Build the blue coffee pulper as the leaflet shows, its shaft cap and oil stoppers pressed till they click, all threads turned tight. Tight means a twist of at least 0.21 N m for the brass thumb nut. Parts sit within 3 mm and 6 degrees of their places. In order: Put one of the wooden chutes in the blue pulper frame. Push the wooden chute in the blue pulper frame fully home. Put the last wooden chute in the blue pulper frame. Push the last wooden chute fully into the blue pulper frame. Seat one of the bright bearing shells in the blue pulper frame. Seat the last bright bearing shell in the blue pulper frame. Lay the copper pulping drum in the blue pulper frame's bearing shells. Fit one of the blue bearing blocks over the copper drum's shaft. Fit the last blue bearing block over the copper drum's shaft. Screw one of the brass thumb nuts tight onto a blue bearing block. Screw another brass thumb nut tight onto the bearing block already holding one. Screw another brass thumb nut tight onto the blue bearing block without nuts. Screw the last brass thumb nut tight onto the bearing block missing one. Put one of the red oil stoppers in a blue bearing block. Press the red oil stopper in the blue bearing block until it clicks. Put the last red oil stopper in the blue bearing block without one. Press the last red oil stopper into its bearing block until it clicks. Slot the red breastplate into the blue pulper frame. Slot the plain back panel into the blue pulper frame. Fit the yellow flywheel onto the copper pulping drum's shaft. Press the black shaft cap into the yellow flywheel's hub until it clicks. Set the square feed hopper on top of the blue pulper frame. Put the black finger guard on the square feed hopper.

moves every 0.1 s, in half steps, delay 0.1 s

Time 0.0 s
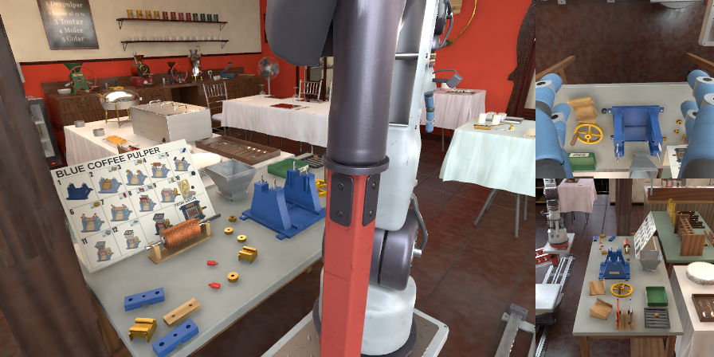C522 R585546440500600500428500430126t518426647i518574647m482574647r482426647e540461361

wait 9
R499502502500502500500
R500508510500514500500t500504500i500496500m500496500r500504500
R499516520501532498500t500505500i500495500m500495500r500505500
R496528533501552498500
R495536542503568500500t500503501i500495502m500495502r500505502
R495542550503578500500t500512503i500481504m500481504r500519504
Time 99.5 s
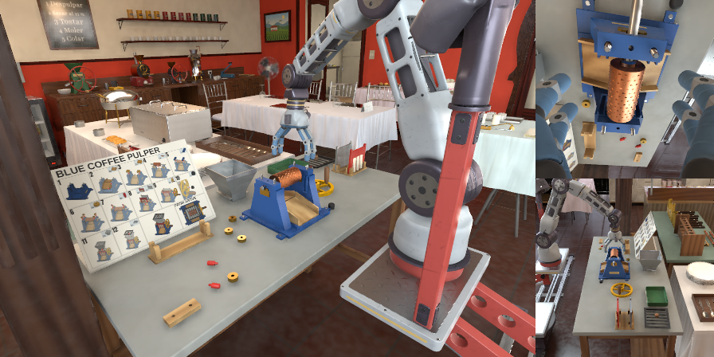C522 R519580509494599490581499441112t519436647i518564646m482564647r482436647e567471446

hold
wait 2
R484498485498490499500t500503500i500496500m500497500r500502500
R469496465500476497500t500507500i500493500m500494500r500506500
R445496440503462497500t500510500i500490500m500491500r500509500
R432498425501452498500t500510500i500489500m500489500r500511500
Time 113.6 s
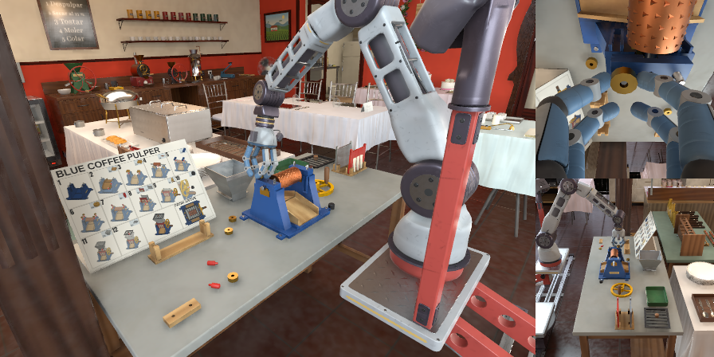C522 R489589488484597479579500438023t519480646i518520646m482516645r482484645e554475446

R515490497500372500500t500499499i500503500r500496501
R514494501500372500500i500503501
R513498503500372500500t500498501
R511500506500372500500t500497502i500501501r500499500
R509500508500372500500i500500501
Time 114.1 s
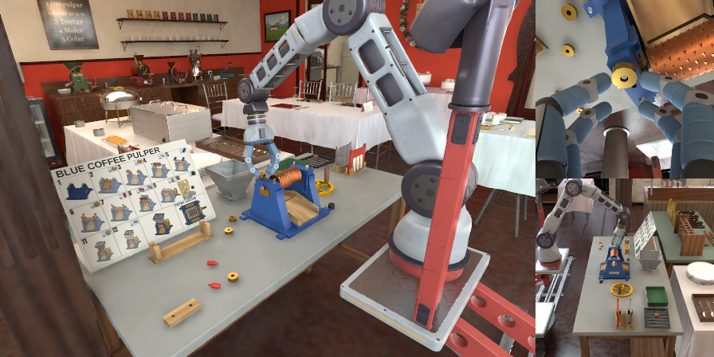C522 R493587488510597477591500541029t519479644i518524645m482523646r482477647e547479448

R508500512500372500500
R506500512500372500500
R503500513500372500500
R500500513500372500500
R497500513500372500500
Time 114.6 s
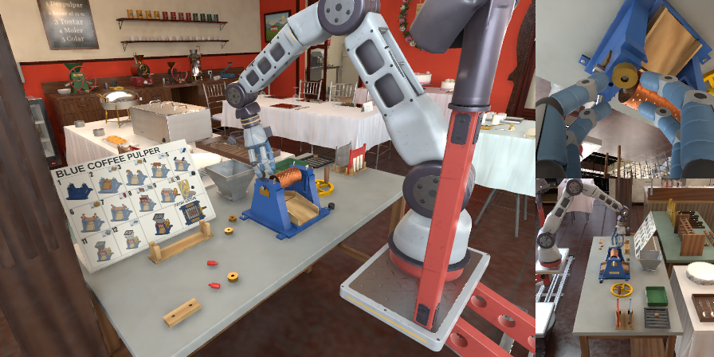C522 R495587491525597496515500599031t519476646i518524646m482523646r482476647e545478443

R493500512500372500500
R491500511500372500500
R489498507502372501500
R489498504502376501500
R487498503500382500500
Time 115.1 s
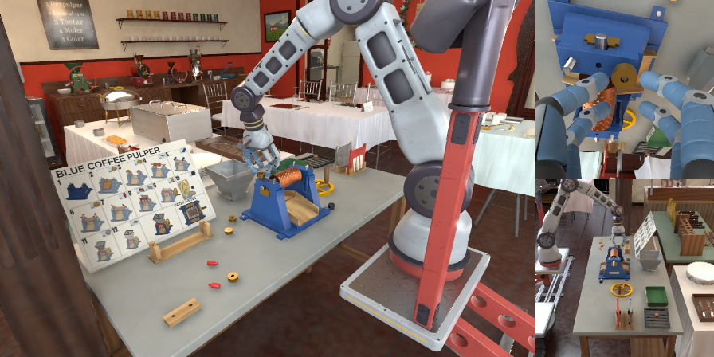C522 R494587495515597521418500557031t519476646i518524646m482523646r482476647e550473437

R489500501500390500500
R490500500500398500500
R491500498500404500500
R491502495500408500500
R492498494500410500500
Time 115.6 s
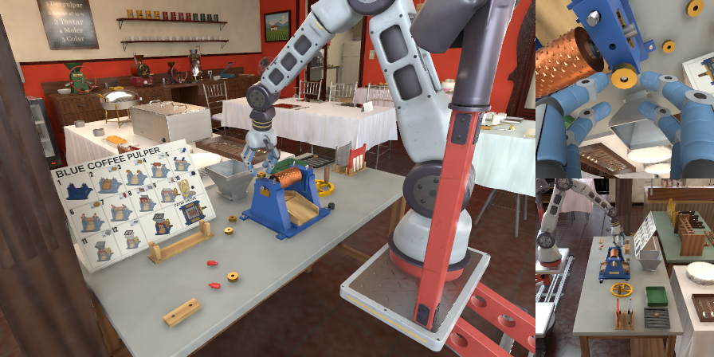C522 R490587495489597523410500457031t519476646i518524646m482523646r482476647e557470434

R495500493500412500500
R495504493500412500500
R496508492500412500500
R498508490500408500500
R498508490499404502500
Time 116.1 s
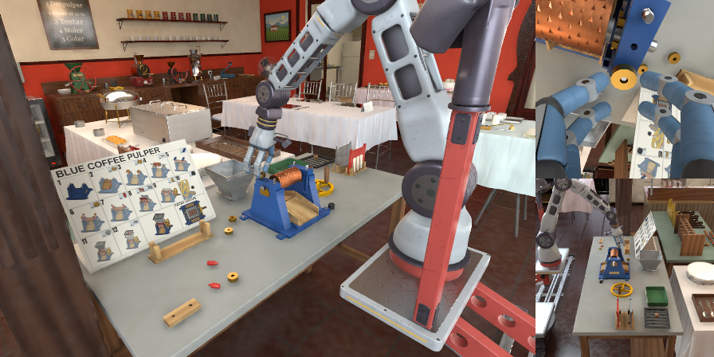C522 R488587493476597509464500407031t519476646i518524646m482523646r482476647e559470437

R499508489499402502500
R501506493500428500500
R501502496
R500500500500492500500
hold
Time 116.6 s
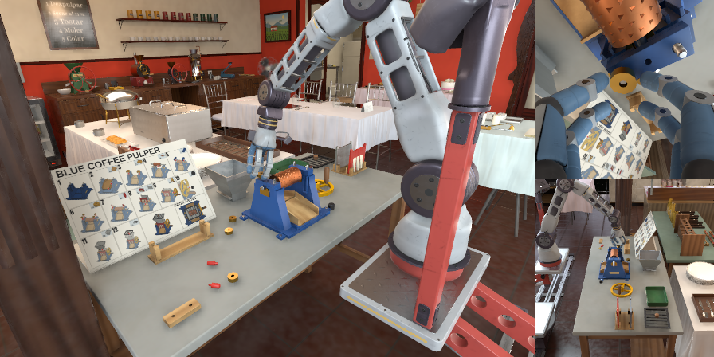C522 R488589490475597493527500404031t519476646i518524646m482523646r482476647e557472441

hold
Rt500502500i500498500m500499500r500503500
Rt500504500i500495500m500496500r500505500
hold
R500500500500508500500t500504500i500495500r500505500
R499500504500540500500t500499500m500496500
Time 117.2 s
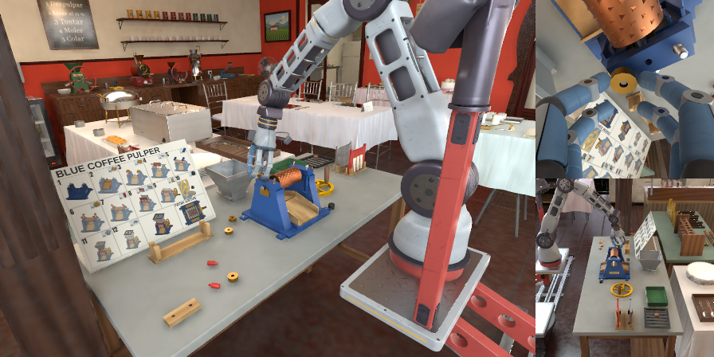C522 R488589490475597493528500404025t519479646i518520646m482521646r482480647e557472442

R501498508500576500500t500510497i500485495m500487496r500514495
R501498511500592500500t500521491i500471486m500472487r500528486
R502498510500592500500t500527487i500463479m500467481r500534480
R502498510500588500500t500523489i500467482m500480488r500521488
R504498508500586500500t500521491i500470485m500485493r500515493
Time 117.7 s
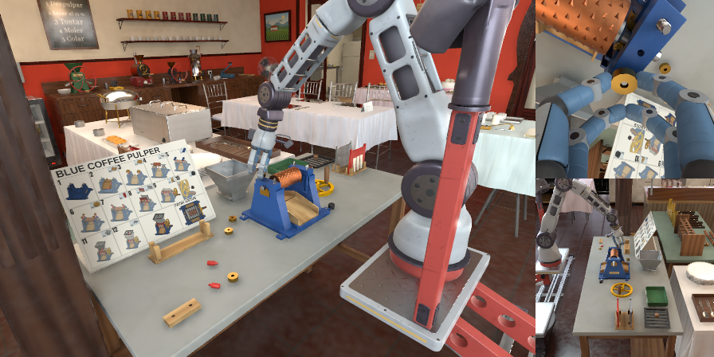C522 R488589492475597507471500404020t519482646i518518646m482506641r482495641e559470438

R505498507500586500500t500518493i500473488m500488495r500512495
R506498505501586498500t500516494i500475489m500490496r500510496
R508498506501588498500t500515495i500478491m500492497r500508497
R509498505500592500500t500513495i500480492m500495498r500505498
R510498503500596500500t500511496i500484494m500498499r500502499
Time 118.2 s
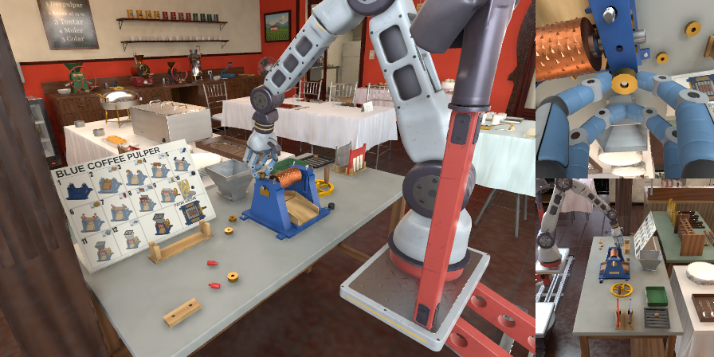C522 R489589495487597522414500449020t519482646i518518646m482507642r482495642e557470435

R512500502500602500500t500508497i500487495m500500501r500499500
R513500500500610500500t500507498i500488496m500502501r500498501
R513500497500618500500t500506498i500490496m500503501r500497501
R512500494498624499500t500505499i500490497m500503501
R511500493498628499500i500491497m500503501r500497501
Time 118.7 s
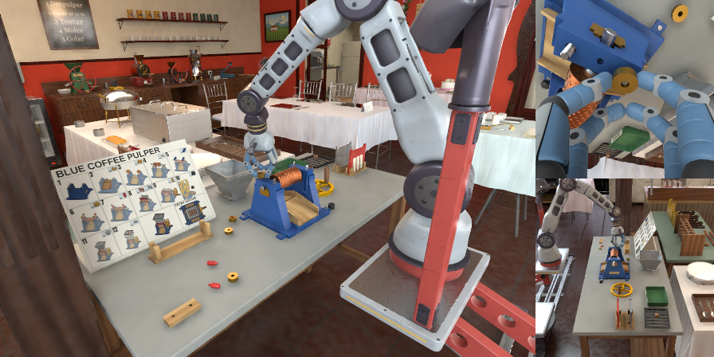C522 R493589495509597524407500536021t519481647i518519647m482509643r482493643e550473436

R510500490500630500500
R507500488500630500500r500498501
R506500487500630500500t500505498i500492498m500502501r500498501
R503500487500628500500
R500500487500628500500t500504498i500493498m500502501r500498501
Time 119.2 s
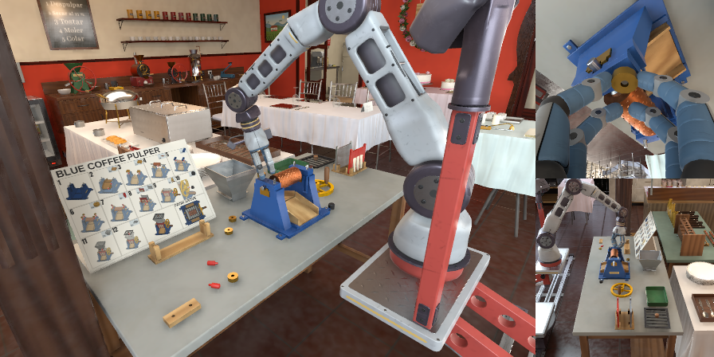C522 R495589492525597502491500600022t519481647i518519647m482512644r482490644e544478443

R496500486498628499500
R493500489497630500500t500506498i500492498m500500499r500501500
R490500490500630500500t500508497i500489496m500496498r500504498
R489500491500630500500t500510497i500487496m500494498r500506498
R488500496500630500500i500487495m500494498
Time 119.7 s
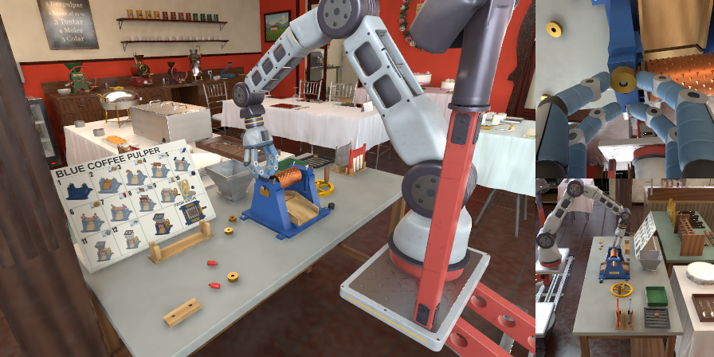C522 R494589488514597478585500553022t519480647i518518647m482512644r482489645e546480448

R487500500499628502500t499511496i500486495r500504498
R487500503502628501500t499510497i500488496m500499500r500501500
R486500504502628501500t500509497i500490496m500501500r500499500
R492500504500600500500t500507498i500491497m500503501r500498501
R496500502499552502500i500492497m500503501r500497501
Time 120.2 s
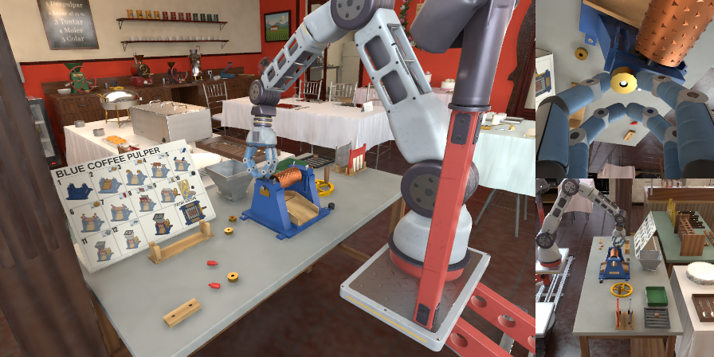C522 R489589488487597478585500448021t518481647i518518647m482508643r482493643e553475446

Rt500506498i500493498m500503501r500497501
Rm500503501r500497501
hold
Rt500505498i500495498m500501500r500499500
Rt500501500i500498500m500499500r500501500
R501498498500490500500t500499500i500501500
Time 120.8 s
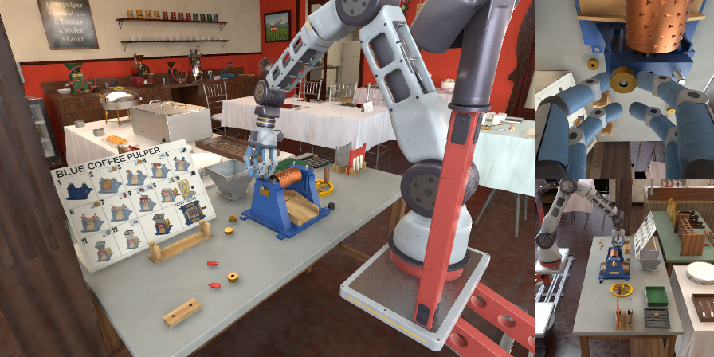C522 R489589488482596481571500430022t518480647i518518647m482512644r482489644e555474445

R505496497500446500500m500500499r500500499
R509492495500402500500t500499500i500501500m500501500r500499500
R511490496500376500500i500502500m500502500r500498500
R513488497500372500500t500497500i500504500m500504501r500496501
R513494503500372500500t500496499i500505499m500508501r500491501
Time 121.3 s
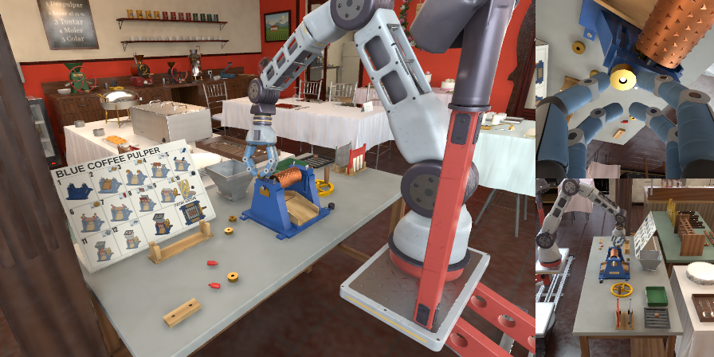C522 R491587487494597475598500478026t518478647i518520647m482512644r482490644e551476447

R513498503500372500500t500497500i500503500m500509502r500489502
R512500507500372500500t500500499m500508502
R509500508500372500500m500505501r500494501
R508500512500372500500m500503501
R506500512500372500500r500498501
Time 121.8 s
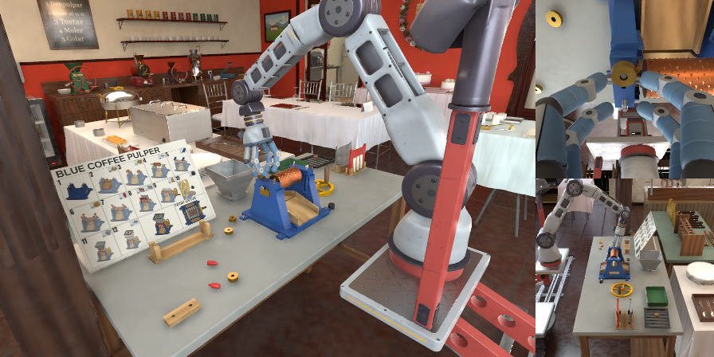C522 R495587489520597483563500578033t518475646i518524647m482522646r482478646e545479447

R502500514500372500500
R499500514500372500500
R496500512500372500500
R494498511502372501500
R491500508502372501500
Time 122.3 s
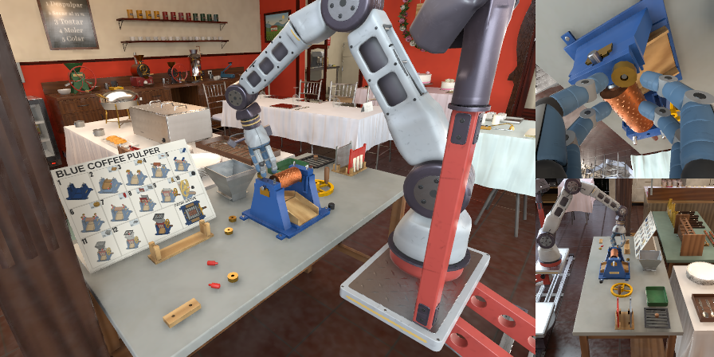C522 R495587493523597510458500591032t518476646i518524647m482523647r482476647e546476440

R491498508500372500500
R488500506500376500500
R489500504500382500500
R488500498500392500500
R488500498500400500500
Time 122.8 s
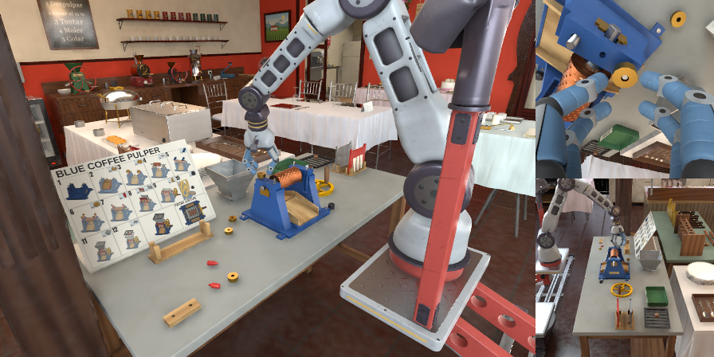C522 R492587495501597526400500506032t518476646i518524647m482523647r482476647e554471435

R490500497500404500500
R493500497500408500500
R494498495500410500500
R495500493499412502500
R495506493500412500500
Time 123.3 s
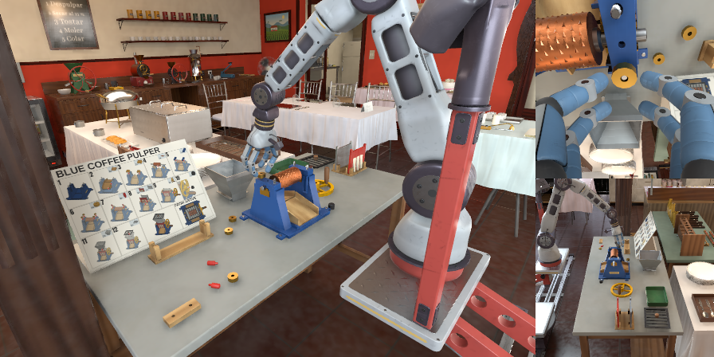C522 R489586494482597519428500431032t518476646i518524647m482523647r482476647e559469435

R496508492500412500500
R498508490500408500500
R498508490499402502500
R499508489500402500500
R499506494500432500500
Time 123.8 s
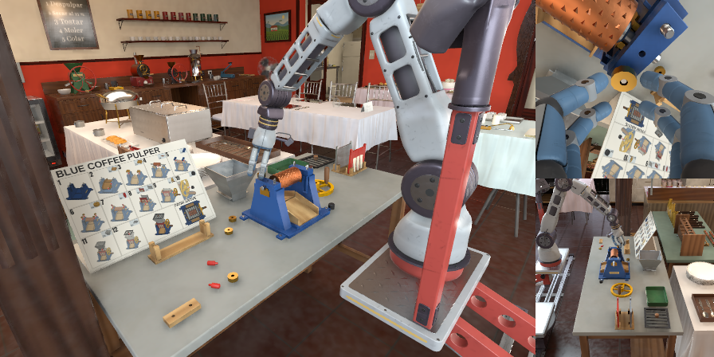C522 R488588492474597503489500401032t518476646i518524647m482523647r482476647e559471439

hold
hold
R501500498500500500500
hold
Rt500502501i500496500m500496500r500504500
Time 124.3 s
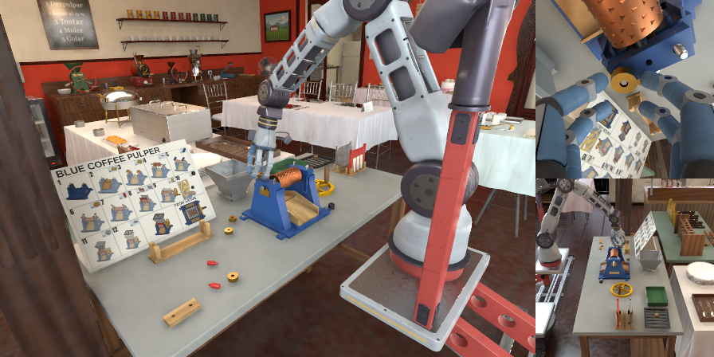C522 R488589490475597493528500404032t518476646i518524647m482523647r482476647e557472442

Rt500504501i500494500m500495500r500506500
Rm500495500
Rt500506500i500496500m500496500r500504500
R499500502500518500500t500507498i500490497m500491497r500509497
R499500507500556500500t500514494i500480492m500481492r500519492
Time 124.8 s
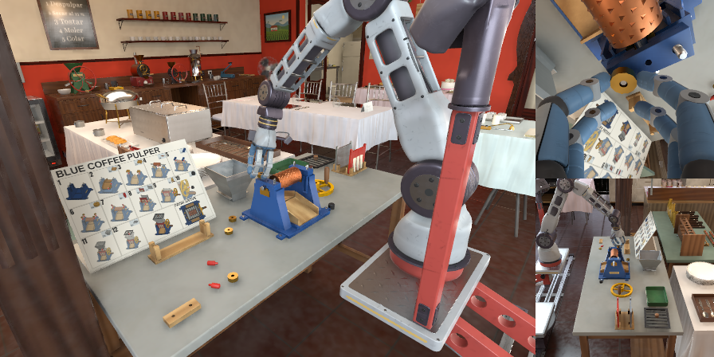C522 R488589490475597493527500404023t518480647i518519647m482518647r482482647e557472442

R501500508500586500500t500516493i500476489m500479490r500521490
R501500508500594500500t500512495i500482492m500489495r500511495
R502498510500590500500t500509497i500485495m500498500r500502500
R504498508500586500500t500508497i500488496m500500501r500500501
R505498507500586500500t500507497i500489496m500501500r500499500
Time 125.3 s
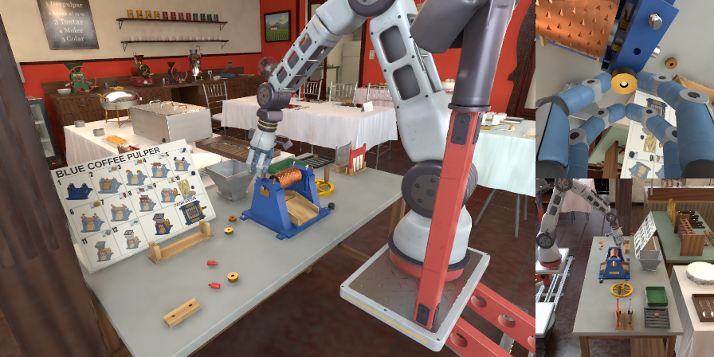C522 R488589493476597510458500409021t518481646i518518646m482507642r482494643e559470438

R505500507500586500500t501506498i500490497m500502501r500498501
R508500506500586500500t501505498i500492497m500503501r500497501
R509500505500590500500i500491497m500502501r500498501
R509500505501594498500m500501500r500499500
R510500503501598498500t500506498i500488496m500499499r500501499
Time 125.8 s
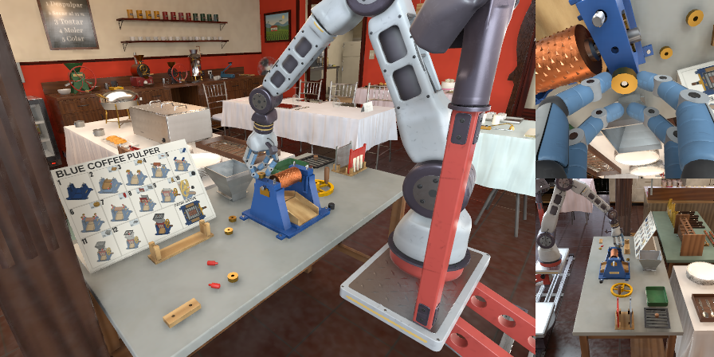C522 R490589495490597524407499462022t519481646i518519647m482509644r482491644e556470435

R512500502500604500500t500507498m500498499r500502499
R513500500500614500500t500508497i500486495m500497499r500503499
R514500496498622499500m500497499r500503499
R513500493500626500500i500487495
R510500490500628500500t500506498m500499500r500501500
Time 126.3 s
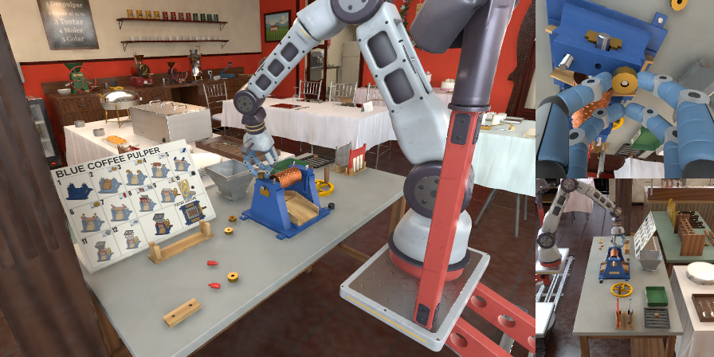C522 R494589495514597522416500554021t519482646i518519647m482507643r482493643e550473437

R509500489500628500500i500488496m500500501r500499500
R507500488498630499500
R504500485500630500500t500506498i500489496m500501500
R501500486500628500500t500505498
R498500486500628500500i500490497m500501500r500499501
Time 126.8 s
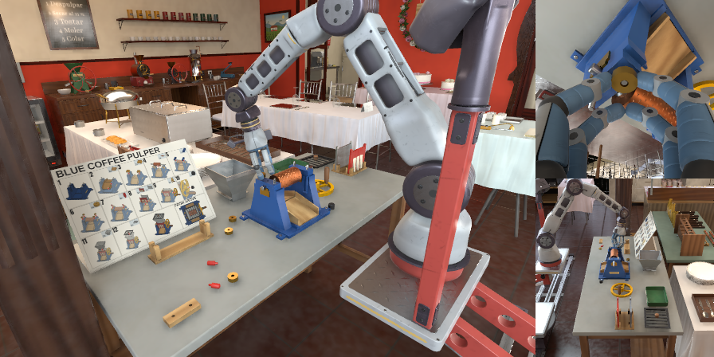C522 R495589491525597498511499599021t519481646i518519646m482508643r482492643e544479443

R494500488497628500500i500489496
R492500488499630502500t500508497i500486495m500497499r500503499
R489500491500630500500t500510497i500485495m500496498r500505498
R488500493500630500500t500511497i500485495m500495498r500506498
R487500497499628502500
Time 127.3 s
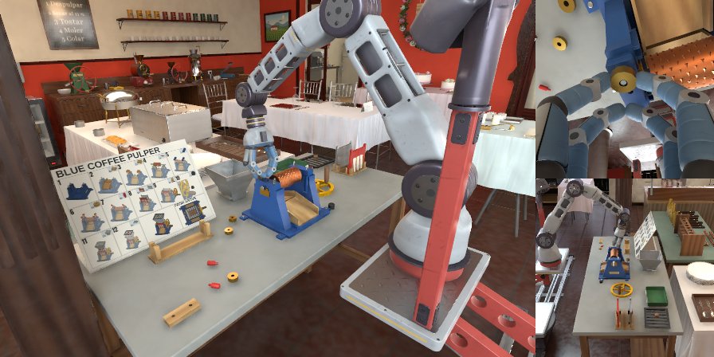C522 R493589488509597476594499535021t519481646i518518646m482507643r482493643e546479448

R487500500499628502500i501486495m500497499r500503499
R487500503500628500500t499509497i501488496m500499500r500501500
R488500506500622500500t500507498i501491497m500501501r500498501
R493500505500580500500t500506498i501493498m500503501r500497501
R497500503500534500500t500505498i501494498m500504501r500496501
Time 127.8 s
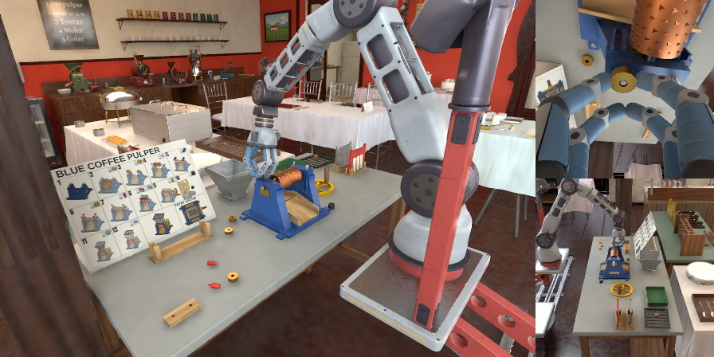C522 R489589488483596480576500435021t518480647i518518646m482508643r482493644e554475446

Rt500504499i501495499m500505502r500495502
Ri501496499
Rt500506498i501492498m500499500r500501500
Rt500503499i500496499m500498499r500502499
Rt500500499i500499500m500499499r500502499
R503498497500474500500t500499500i500501500r500499500
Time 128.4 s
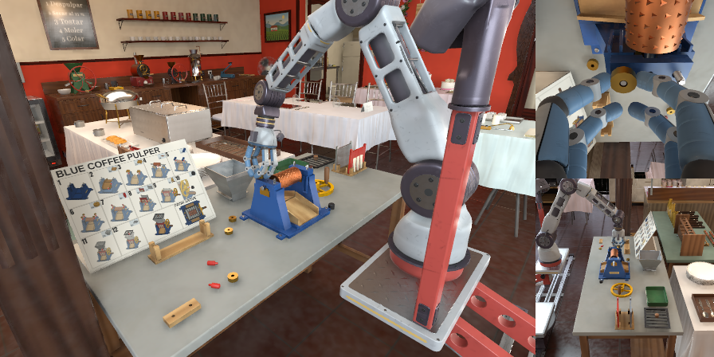C522 R489589489482597481571500430022t518480647i518518647m482511644r482490645e555474445

R507494495500428500500t500499500m500502500
R509490495500388500500t500499500i500501500m500502500r500498500
R514490496500374500500t500499500i500501500m500502500r500498500
R514492498500372500500t500495499i500505499m500506500r500494500
R514496501500372500500t500497499m500509501r500490501
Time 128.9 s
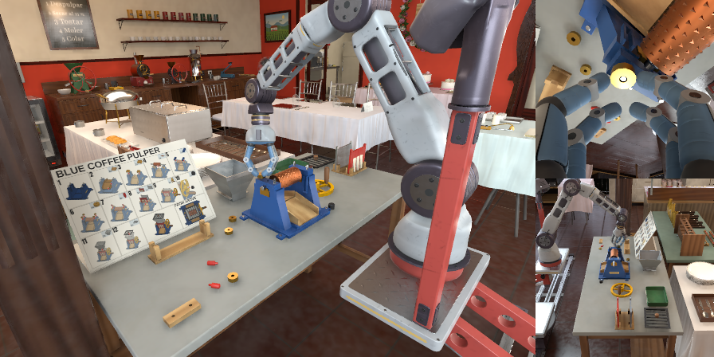C522 R492587487499597474600500498027t518477647i518520647m482513644r482488645e551477448

R512498504500372500500t500499500i500503500m500509502r500490502
R512498507500372500500m500507502
R508500509498372499500r500496501
R506500512498372499500
R503502513500372500500m500502500r500498500
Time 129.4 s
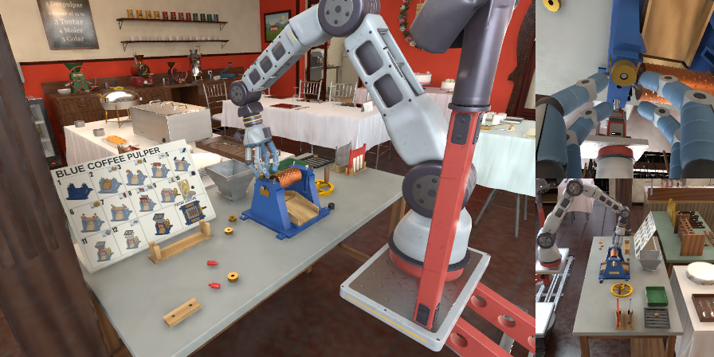C522 R495587489523597488546500589032t518476647i518524647m482523646r482478646e545479446

R502500514500372500500
R499500514500372500500
R494500513500372500500
R492500509500372500500
R491500508502372501500
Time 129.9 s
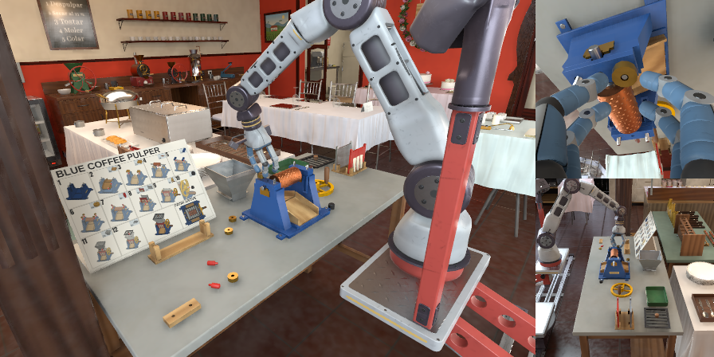C522 R495587494521597515441500581032t518476647i518524647m482524646r482476646e546476440

R489498507502374501500
R489498504500378500500
R487500503500386500500
R490500500500394500500
R490500497500402500500
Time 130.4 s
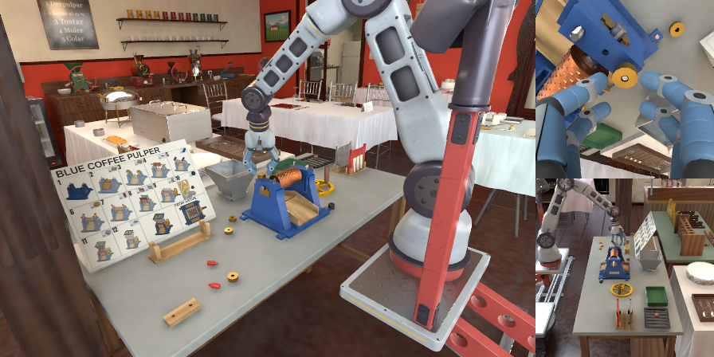C522 R491587495497597526401500490032t518476647i518524647m482524646r482476646e554471435

R491500495500406500500
R491500495500410500500
R494500495500410500500
R495502493500410500500
R496504492500410500500
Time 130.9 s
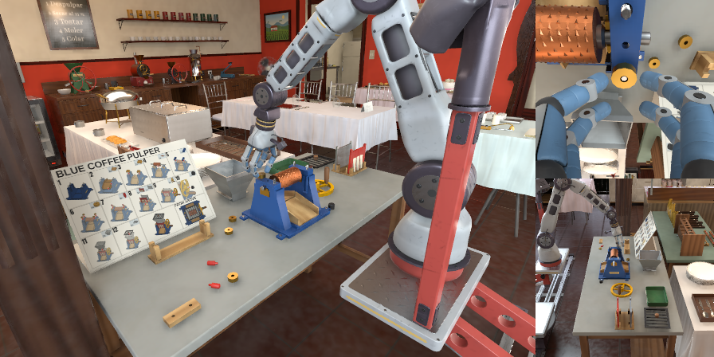C522 R488587494480597516438500421032t518476647i518524647m482524646r482476646e559469435

R496508492500412500500
R498508490498408499500
R499508489500402500500
R500508490499412502500
R501506496499446502500
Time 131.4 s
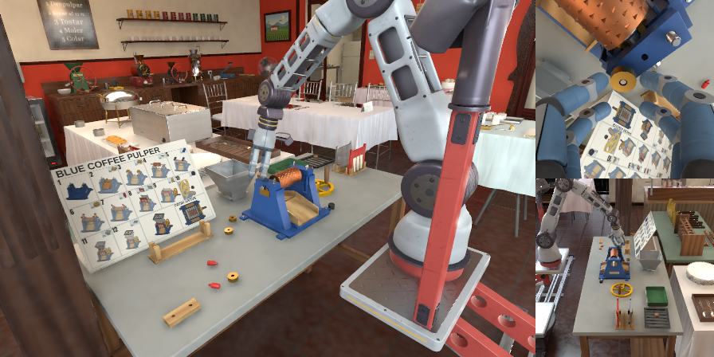C522 R488589491474597497513500401032t518476647i518524647m482524646r482476646e558471440

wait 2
R500500500
Rt500502500i500499500r500501500
Rt500505500i500495500m500496500r500504500
Rt500506500r500505500
Rt500505500i500495500m500496500
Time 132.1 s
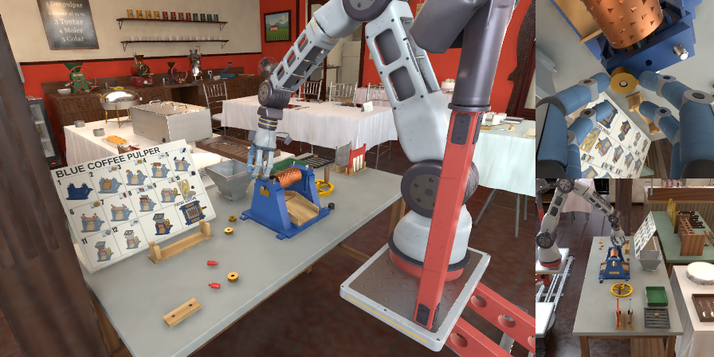C522 R488589490475596492528500404027t518479647i518522647m482523646r482478646e557472442

R500500500500504500500t500501500i500496500m500496500r500504500
R500500503500532500500t500504498i500495498m500497499r500504499
R499500507501570498500t500515494i500480492m500483493r500518493
R500500510501592498500t500524489i500469484m500472486r500528485
R501500508500592500500i500470485m500475488r500525487
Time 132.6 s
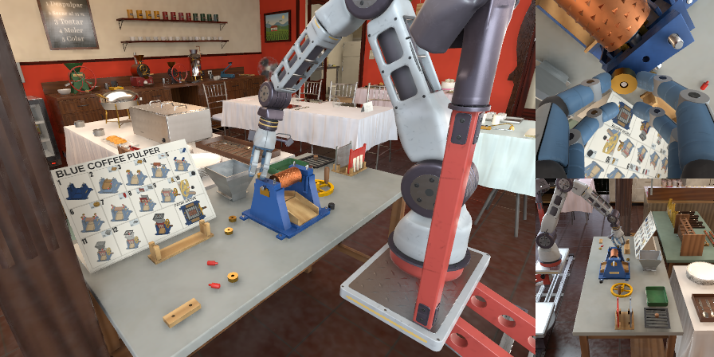C522 R488589491474597501497500400021t518481646i518518646m482512643r482490643e558471440

R502498510500588500500t500521492i500472488m500487495r500512495
R504498508500586500500t500518493i500476490m500492497r500508497
R505498507500586500500t501515494i500478491m500494498r500506498
R505498507500586500500t501512495i500482493m500497499r500503499
R508500506500588500500t501510497i500485495m500501501r500499501
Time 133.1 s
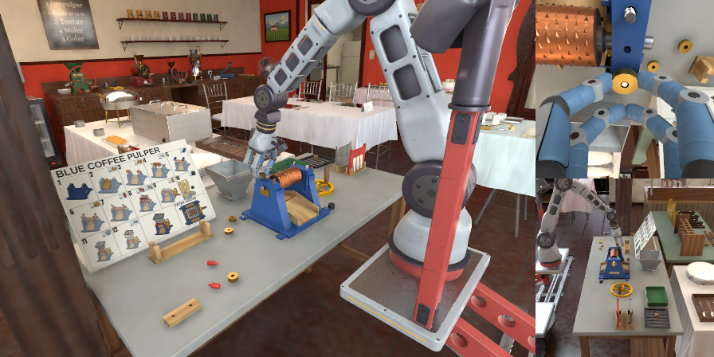C522 R489589494482597518430500429020t518482646i518518646m482506642r482495642e558470436

R509500505500592500500t500508497i500488496m500503501r500497501
R510500503500594500500t500507498i500490497m500504502r500496502
R510500503500600500500t500506498i500491497m500505502r500495502
R512500502500610500500t500505499i500492498m500506502r500495502
R513500497501618498500t500504499i500493498r500496502
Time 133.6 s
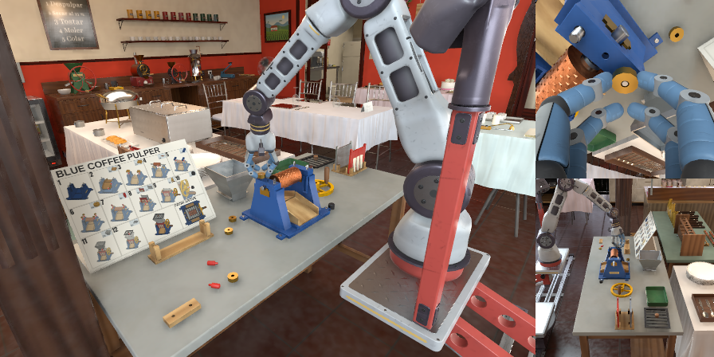C522 R492589495500597526400499502021t519482647i518519647m482511644r482490644e554471435

R512500494501624498500r500497501
R511500493500628500500m500502501
R510502490500628500500
R509502489500628500500
R506500487498628499500
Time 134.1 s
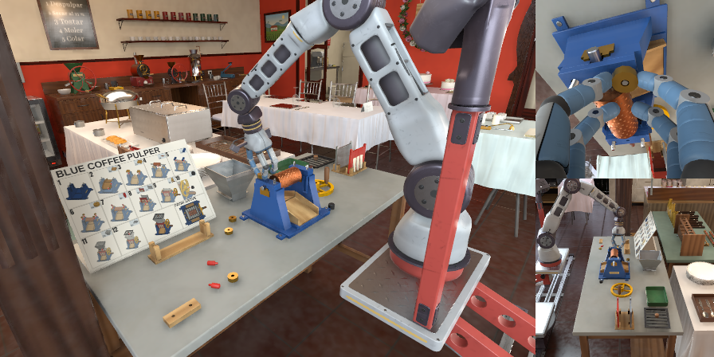C522 R495589493523597512454500589022t519482647i518520647m482515645r482486645e546476440

R503500487498630499500
R500502487500630500500
R497502487500628500500
R493500489500628500500t500506498i501492497m500499499r500501499
R489500491500628500500m500498499
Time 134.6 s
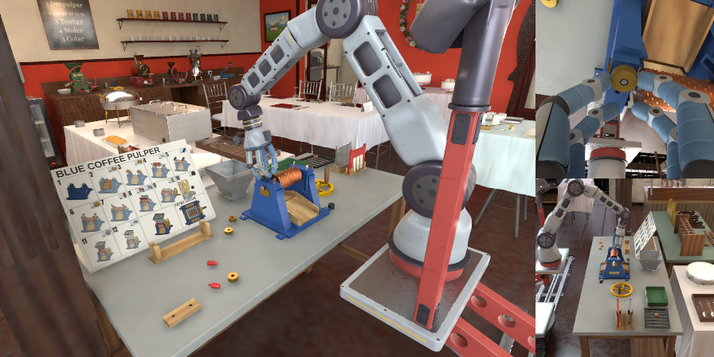C522 R495589489521597485559500580022t519481647i518519647m482515645r482486645e544480447

R488500493500630500500t500507497i501491497r500502499
R488500496500630500500t500509497i501490497m500497499r500503499
R488500498500628500500i501488497m500496499r500504499
R487500503502628501500t500511496i501486495m500494498r500506498
R488500506502630501500i501487495
